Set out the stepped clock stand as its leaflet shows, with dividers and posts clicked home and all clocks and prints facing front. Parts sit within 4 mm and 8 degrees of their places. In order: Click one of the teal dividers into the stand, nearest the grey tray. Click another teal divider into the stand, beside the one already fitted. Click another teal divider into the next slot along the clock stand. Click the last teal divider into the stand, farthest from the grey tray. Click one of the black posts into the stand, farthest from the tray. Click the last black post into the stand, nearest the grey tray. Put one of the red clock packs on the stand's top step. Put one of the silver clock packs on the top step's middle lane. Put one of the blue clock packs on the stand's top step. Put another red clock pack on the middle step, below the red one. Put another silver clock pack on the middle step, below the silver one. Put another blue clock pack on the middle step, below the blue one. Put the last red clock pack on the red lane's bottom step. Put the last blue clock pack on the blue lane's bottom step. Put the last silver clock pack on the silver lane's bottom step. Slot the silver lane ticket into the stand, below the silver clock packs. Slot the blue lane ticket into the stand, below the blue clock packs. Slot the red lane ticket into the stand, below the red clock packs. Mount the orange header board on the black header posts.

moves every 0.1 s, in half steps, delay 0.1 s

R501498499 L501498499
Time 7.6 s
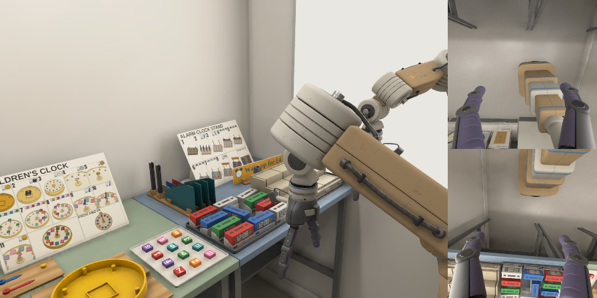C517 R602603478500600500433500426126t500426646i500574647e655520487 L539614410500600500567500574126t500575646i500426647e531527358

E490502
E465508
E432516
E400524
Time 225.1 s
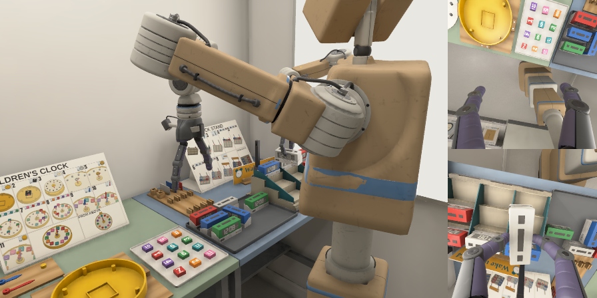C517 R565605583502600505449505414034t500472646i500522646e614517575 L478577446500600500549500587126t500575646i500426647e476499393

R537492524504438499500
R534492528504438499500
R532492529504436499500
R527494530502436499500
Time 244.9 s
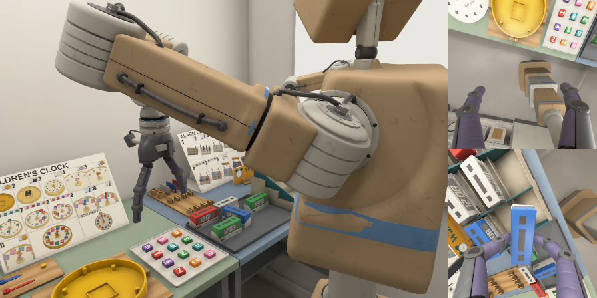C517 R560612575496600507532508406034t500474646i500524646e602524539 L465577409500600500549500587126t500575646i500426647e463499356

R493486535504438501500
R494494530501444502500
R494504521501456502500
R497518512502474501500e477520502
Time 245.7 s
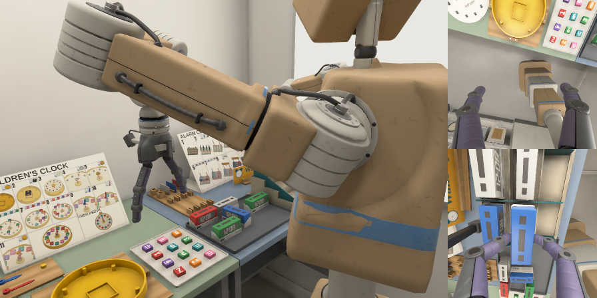C517 R558616583492600506569509429034t500474646i500524646e596527539 L465577409500600499549500587126t500575646i500426647e463499356

hold
hold
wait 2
R501514496502500501500
R501534496502498501500
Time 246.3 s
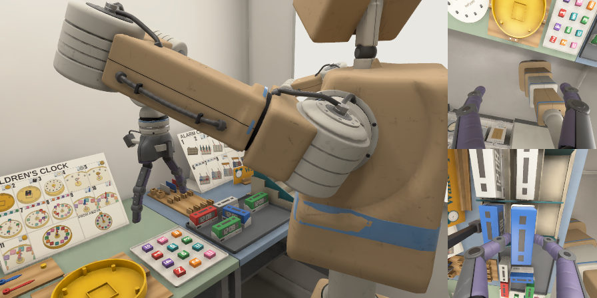C517 R557616583492599506569510429034t500474646i500524646e596527539 L465577409500600499549500587126t500575646i500426647e463499356

R503546497
R503546497
R503536497
R501522496
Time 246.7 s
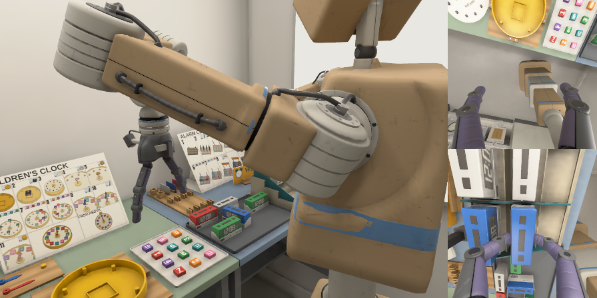C517 R558627583492599506570510429034t500474646i500524646e594532539 L465577409500600499549500587126t500575646i500426647e463499356

R502514494
R502510494
hold
R501498496
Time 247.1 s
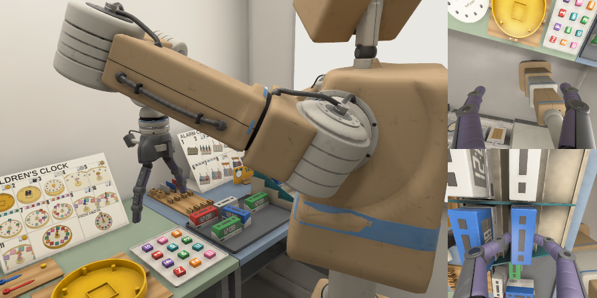C517 R558631583492599507570510429034t500474646i500524646e593534539 L465577409500600500549500587126t500575646i500426647e463499356

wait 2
Rt500509498i500486496
Rt500503499i500495499
Rt500499500i500501500
Rt500497500i500503500
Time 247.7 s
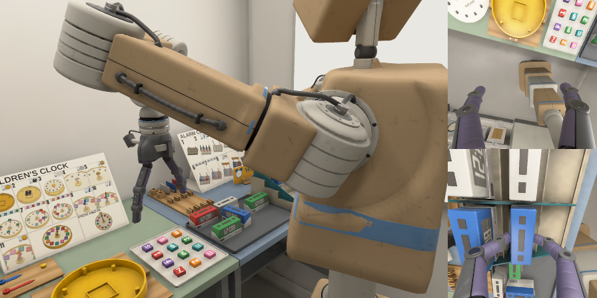C517 R557631583492599507570510429035t500473646i500524646e593535539 L465577409500600499549500587126t500575646i500426647e463499356

Ri500503500
hold
hold
Ri500502500
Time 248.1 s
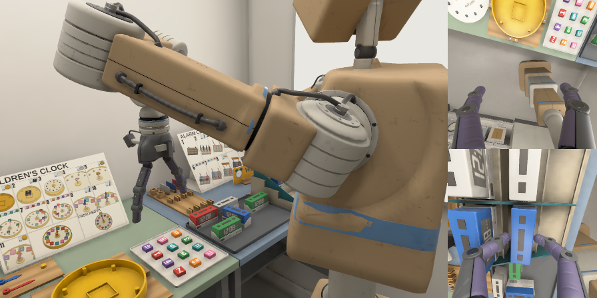C517 R558631583492599507570510429041t500471646i500528646e593535539 L465577409500600499549500587126t500575646i500426647e463499356

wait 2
R501480496t500498500i500502500
R501462496
R501450496t500499500
R501446496
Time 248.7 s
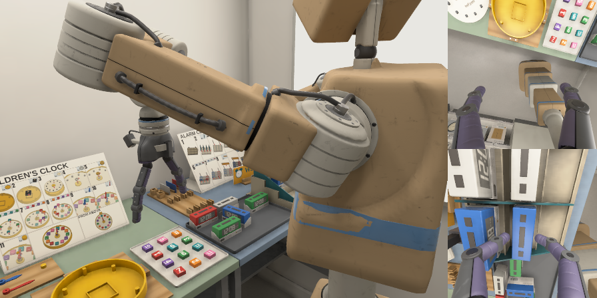C517 R558626583492599507570511429045t500469646i500530646e595531539 L465577409500600499549500587126t500575646i500426647e463499356

R501452496
R501462496
R501476496
hold
